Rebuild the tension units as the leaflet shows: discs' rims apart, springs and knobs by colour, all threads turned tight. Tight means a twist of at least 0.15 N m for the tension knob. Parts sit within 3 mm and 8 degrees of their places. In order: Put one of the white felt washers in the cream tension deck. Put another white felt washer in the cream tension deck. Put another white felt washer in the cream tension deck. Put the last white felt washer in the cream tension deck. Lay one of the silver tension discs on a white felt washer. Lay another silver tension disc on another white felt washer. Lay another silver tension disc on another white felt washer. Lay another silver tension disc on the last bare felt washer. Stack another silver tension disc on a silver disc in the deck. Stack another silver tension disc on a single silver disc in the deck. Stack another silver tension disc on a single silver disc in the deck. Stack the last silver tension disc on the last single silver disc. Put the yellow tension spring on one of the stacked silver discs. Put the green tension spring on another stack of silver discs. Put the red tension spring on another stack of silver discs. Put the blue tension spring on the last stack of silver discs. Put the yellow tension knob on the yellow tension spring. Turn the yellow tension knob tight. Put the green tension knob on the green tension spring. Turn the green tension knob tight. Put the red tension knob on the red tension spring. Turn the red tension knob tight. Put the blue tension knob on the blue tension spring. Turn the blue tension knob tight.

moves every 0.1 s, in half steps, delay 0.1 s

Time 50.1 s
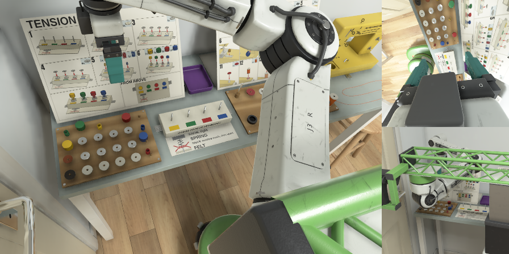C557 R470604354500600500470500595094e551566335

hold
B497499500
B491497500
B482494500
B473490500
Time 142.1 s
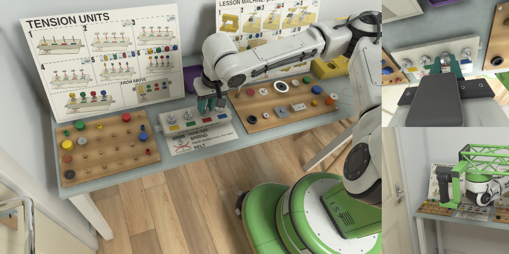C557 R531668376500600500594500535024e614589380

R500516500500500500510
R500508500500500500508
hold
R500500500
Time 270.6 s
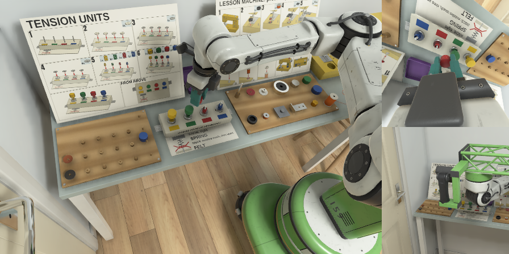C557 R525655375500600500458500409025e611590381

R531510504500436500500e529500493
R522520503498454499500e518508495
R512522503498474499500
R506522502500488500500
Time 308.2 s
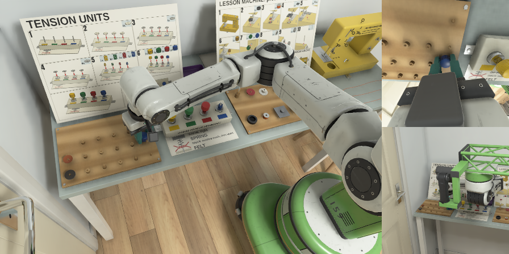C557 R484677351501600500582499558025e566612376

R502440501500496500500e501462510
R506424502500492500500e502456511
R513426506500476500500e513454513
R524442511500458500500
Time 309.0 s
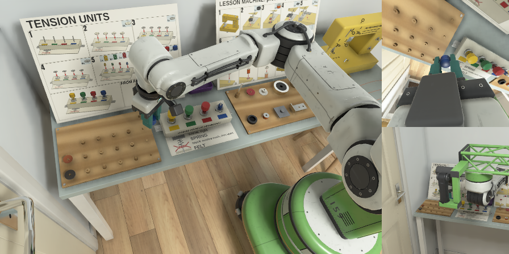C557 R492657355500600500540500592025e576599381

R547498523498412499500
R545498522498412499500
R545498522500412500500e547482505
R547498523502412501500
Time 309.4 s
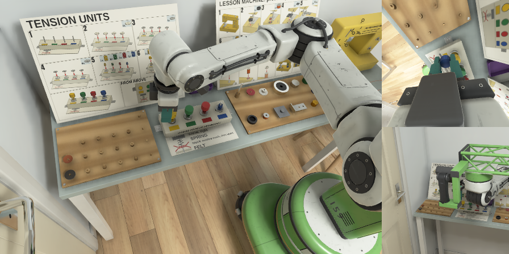C557 R502657360500600499476501597025e587596383

R548498522500412500500
R547498523501412498500
R547496523500412500500e547486497
R545496522500412500500e550484497
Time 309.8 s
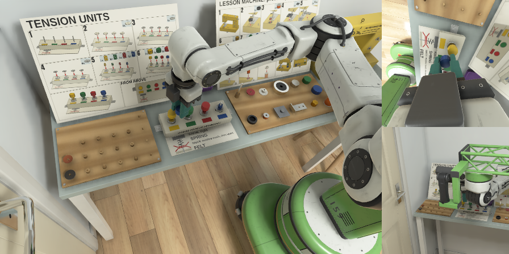C557 R512656366500600500422500562025e598594383

R546498521500412500500e551486495
R548500522500412500500e552486493
R547498523500412500500e550482492
R545498522500412500500
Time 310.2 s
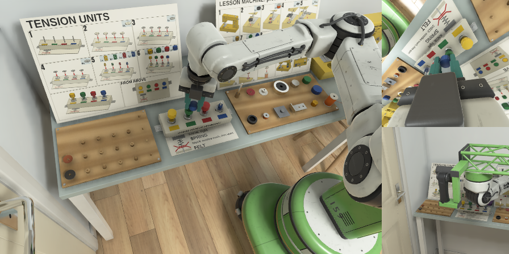C557 R522656370500600500400500501025e609590381

R545496522500412500500
R545496522500412500500
R545498522500412500500e546484487
R547498523500414500500
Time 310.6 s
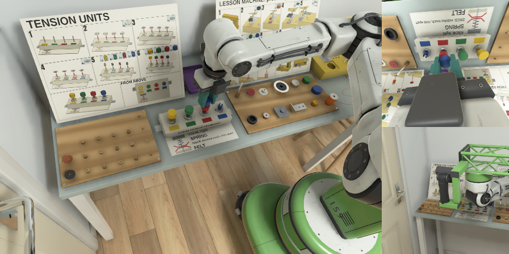C557 R532655375500600500420500440025e619588379

R545498522500418500500
R542500520500422500500
R532510516500436500500
R524520511500454500500
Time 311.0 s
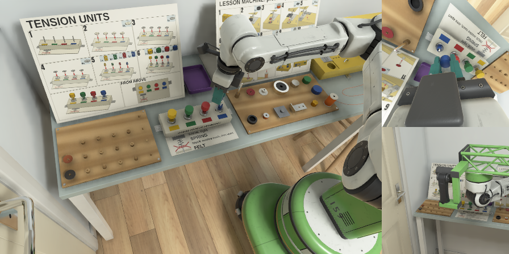C557 R541655380500600500467500405025e627587375

R513524506500474500500e509504497
R505520503500490500500
R502512501
hold
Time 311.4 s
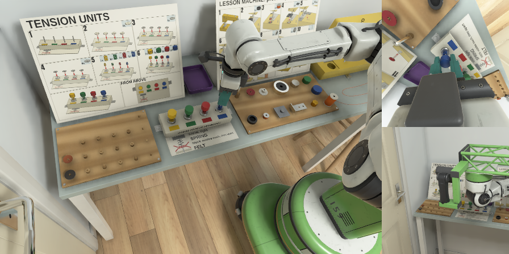C557 R544660381500600500484500401025e628588375

hold
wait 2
R500508500
R500514500
R498518499
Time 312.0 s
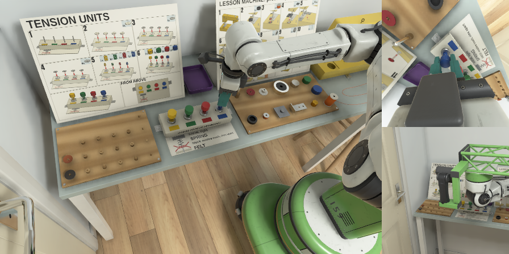C557 R544661381500600500483500401025e628589375

R498516499
hold
hold
R500502500500548500500
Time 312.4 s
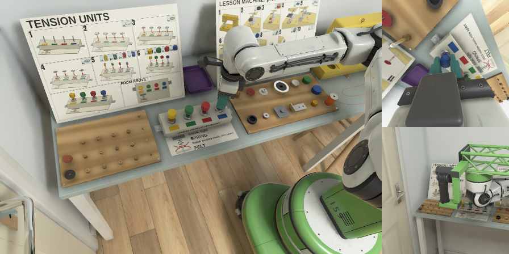C557 R544664381500600500483500401025e628591375

R500502500500598500500
R500502500500618500500
R501502498500620500500
R501502498500622500500
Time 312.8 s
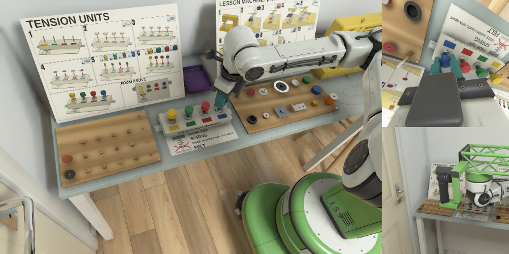C557 R544664381500600500425500434025e629596374

R500502500500622500500
R500502500500622500500e501524496
R498502499500622500500
R498502499500622500500
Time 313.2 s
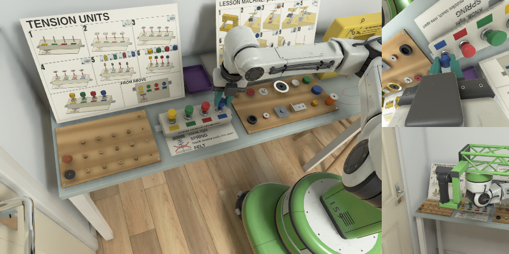C557 R544664381500600500402500517025e629601373

R498502499500620500500e501528496
R498502499500620500500
R498502499500620500500
R498502499500620500500
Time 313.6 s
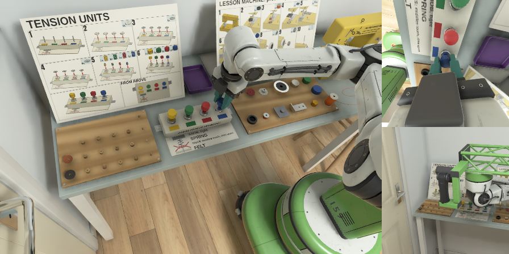C557 R544664381500600500452500588025e629607372

R498502499500620500500e497530493
R498502499500622500500
R500502500500622500500
R499502502500620500500e495530492
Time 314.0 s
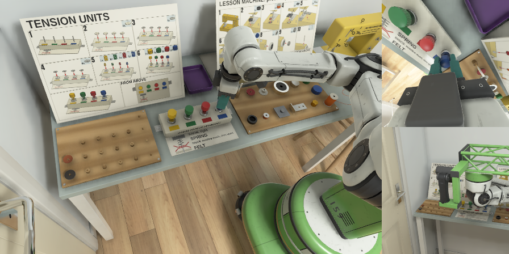C557 R544664381500600500539500592025e629614370

R499502502500620500500
R499502502500620500500
R500502500500622500500
R500502500500622500500e492538487
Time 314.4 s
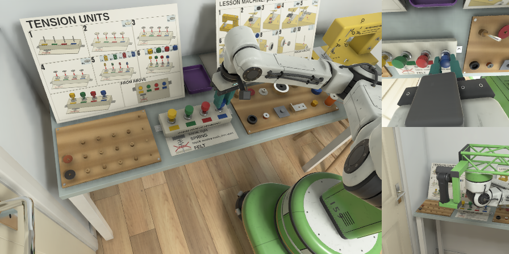C557 R544664381500600500596500528025e627622368

R500502500500620500500
R500502500500620500500
R500502500500612500500e487536487
R500502500500572500500
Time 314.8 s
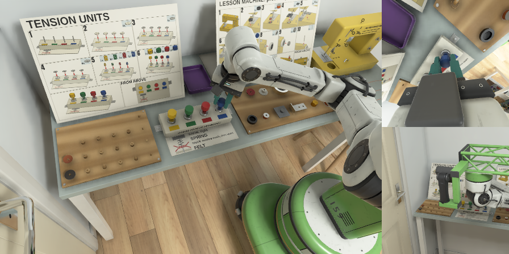C557 R544664381500600500582500443025e625630365

hold
hold
R500502500500500500500
R500502500500500500510
R500502500500500500507
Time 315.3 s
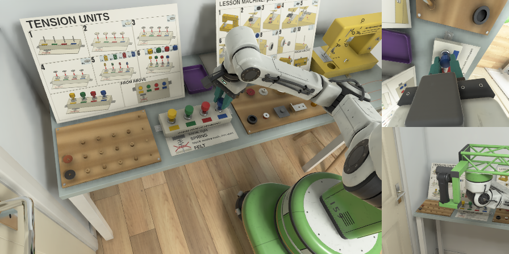C557 R544664381500600500568500427025e624631365

hold
hold
hold
hold
R500498500500492500500
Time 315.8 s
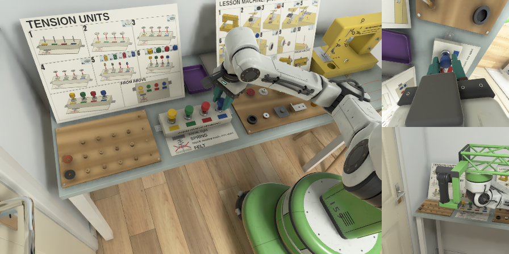C557 R544664381500600500568500427032e624631365

R500498500500450500500
R500500500500406500500e511466512
R500500500500384500500
R500500500500380500500
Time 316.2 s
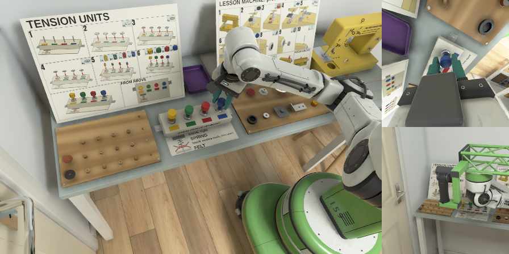C557 R544664381500600500594500466032e626625367

R500498500500380500500e510460514
R500498500500380500500
R500498500500380500500
R500500500500380500500e508464510
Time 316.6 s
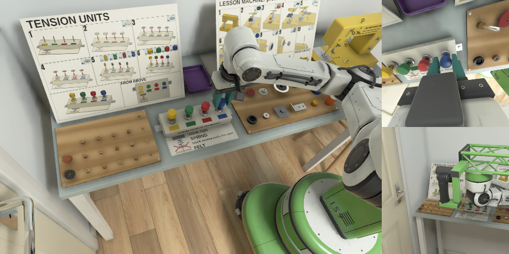C557 R543664381500600500586500552032e628618370

R500500500500380500500
R500500500500380500500
R500498500500380500500e506464509
R502498501500380500500
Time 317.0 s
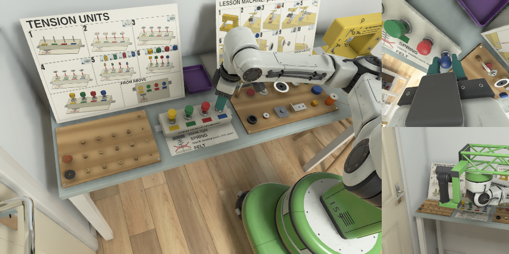C557 R543664381500600500513500599032e629610372

R501500498500380500500
R498500499500380500500
R500498500500380500500
R500498500500380500500e501468506
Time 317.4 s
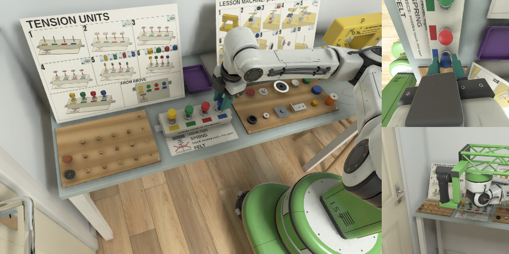C557 R543664381500600500431500572032e629604373

R500498500500380500500
R500500500500380500500
R500500500499380502500
R500498500499380502500
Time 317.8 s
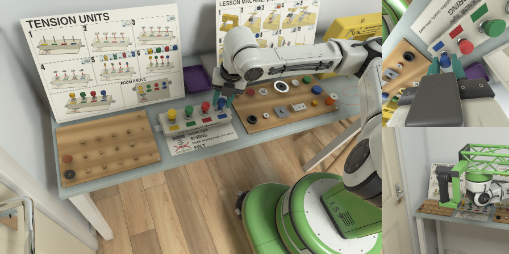C557 R543664381500600500400500491032e629598374

R502498501500380500500e499468504
R501500498500380500500
R500498500500380500500
R500498500500388500493
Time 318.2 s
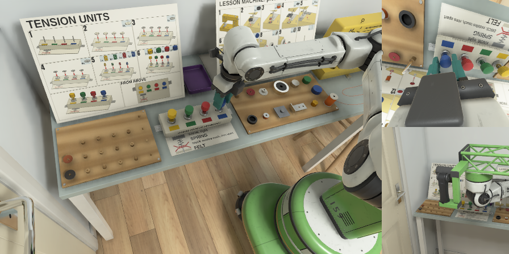C557 R543664381500600500445500417032e628593375

R500500500500430500500
R500500500499474502500
hold
R500500500500502500493
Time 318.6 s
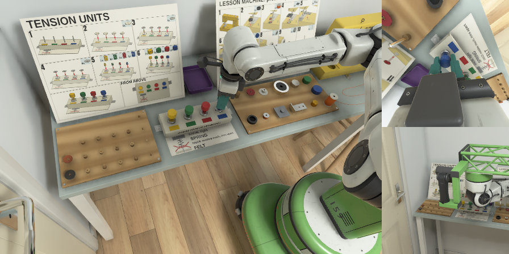C557 R543664381500600500485500401026e628591375

hold
R500500500500508500500
R500500500500550500500
R500500500500594500500e504512498
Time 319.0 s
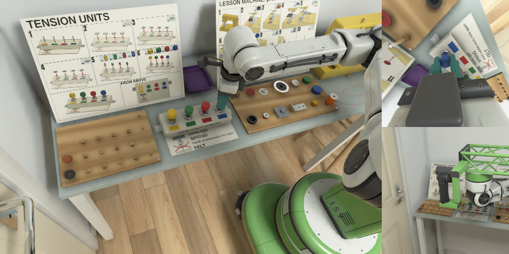C557 R543664381500600500477500403025e628592375

R500500500500616500500
R500500500500620500500
R500500500500620500500
R500500500500620500500
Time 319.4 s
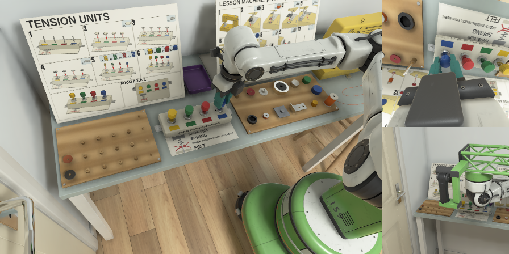C557 R543664381500600500412500453025e629597374

R500500500500620500500e499520497
R500500500498620499500
R500500500498620499500
R498500499498620499500
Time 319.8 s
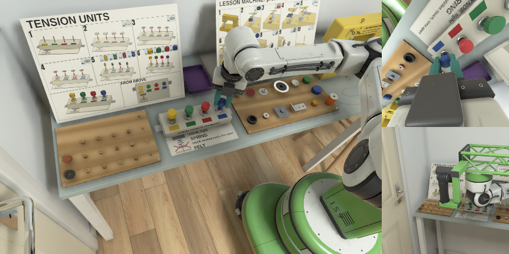C557 R544664381500600500408500539025e630602373

R498500499500620500500
R498500499500620500500e498522496
R498500499498620499500
R498500499498620499500
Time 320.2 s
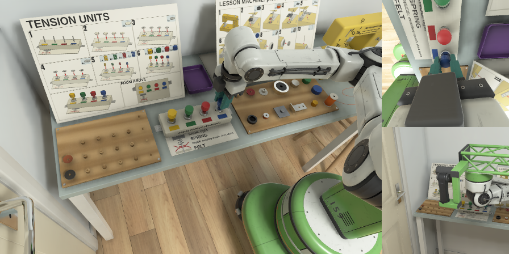C557 R544664381500600500473500596025e629608372

R498498499500620500500
R498498499500620500500
R498498499500620500500e495530492
R499498502500620500500
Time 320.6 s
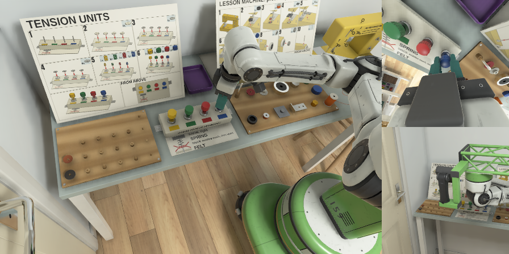C557 R544664381500600500558500581025e628615370

R499498502500620500500
R499498502500620500500e492534490
R499498502500620500500
R499498502500620500500
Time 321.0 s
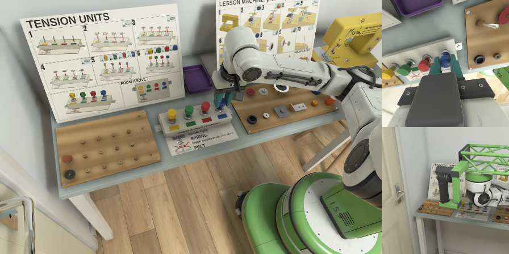C557 R544664381500600500600500506025e627623368

R499498502500620500500e489536488
R499498502500612500500
R500498500500570500500
R500498500500526500500
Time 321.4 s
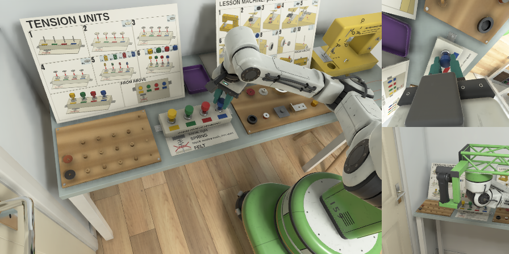C557 R544664381500600500572500431025e624630365

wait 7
R500496500500500500510
R500496500500500500507
hold
hold
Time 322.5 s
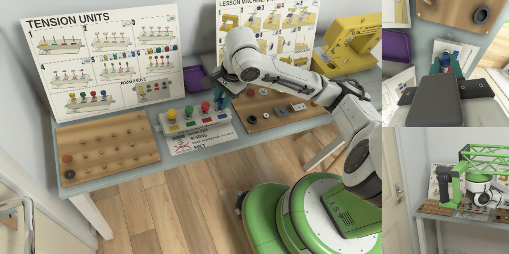C557 R544664381500600500568500427025e624630365

R500498500
hold
R500500500500474500500e506486506
R500500500500426500500
